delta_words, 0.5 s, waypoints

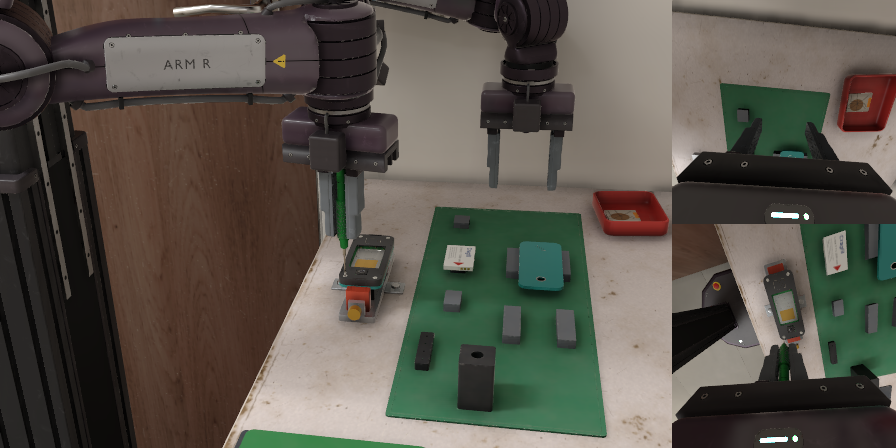R -7 395 840, 0 100 0, 93 0 -37, 13. L 224 431 1039, 0 100 0, 98 0 -20, 62. Base. Camera 496, -2 42 91, 100 4 0

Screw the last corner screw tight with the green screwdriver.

R down 2 close 13 L right 0 tipaway 0 B500500500
